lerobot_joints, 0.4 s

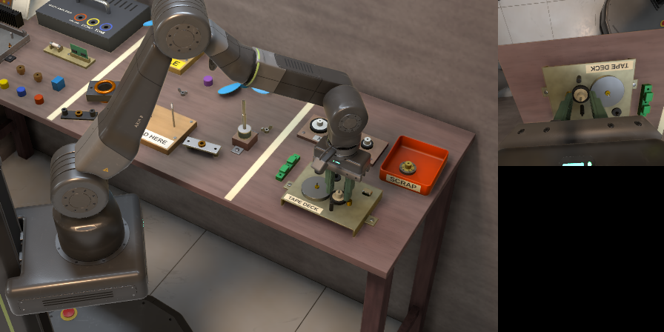R joints 0 40 76 0 64 -48, 603 -61 52, 0 0 -100, -75 66 0, 32. Torso joints 388. Base. Camera 251 -1252 1341, 9 71 -70, 99 -15 -2
{"j1.pos": -0.4, "j2.pos": 40.2, "j3.pos": 75.8, "j4.pos": 0.1, "j5.pos": 64.1, "j6.pos": -48.5, "grip.pos": 29, "t1.pos": 388.0, "forward.pos": 0.0, "left.pos": 0.0, "turn_left.pos": 0.0}

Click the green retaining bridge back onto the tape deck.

{"j1.pos": -4.5, "j2.pos": 34.9, "j3.pos": 78.6, "j4.pos": 0.1, "j5.pos": 66.6, "j6.pos": -44.4, "grip.pos": 29, "t1.pos": 388.0, "forward.pos": 0.0, "left.pos": 0.0, "turn_left.pos": 0.0}
